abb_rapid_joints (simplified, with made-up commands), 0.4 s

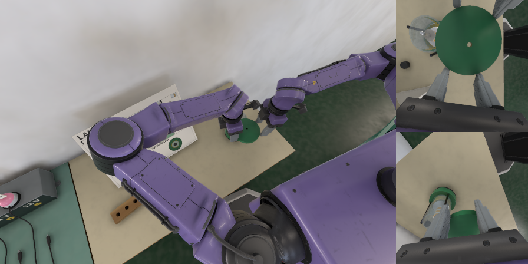R joints 82 42 87 128 50 95 162, 356 -58 181, 3 13 -99, -97 22 0, 50. L joints 106 36 65 121 75 75 -43, 383 64 181, -3 -12 -99, -98 20 1, 50. Torso joints 827. Base. Camera 120 299 814, 44 -16 -88, -39 -92 -3
T_ROB_R: MoveAbsJ [82.4,41.6,86.9,128.3,50.4,95.2,161.5], v10, fine, tool0;
T_ROB_R: g_MoveTo 49.5;
T_ROB_L: MoveAbsJ [106.1,36.4,64.8,121.2,75.5,75.2,-42.5], v10, fine, tool0;
T_ROB_L: g_MoveTo 49.6;
Set_torso [827.0];
Set_base [0.0,0.0,0.0];

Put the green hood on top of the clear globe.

T_ROB_R: MoveAbsJ [83.2,45.2,87.6,129.8,51.5,95.5,160.7], v50, fine, tool0;
T_ROB_L: MoveAbsJ [105.8,32.7,66.9,118.0,77.5,75.2,-45.2], v60, fine, tool0;
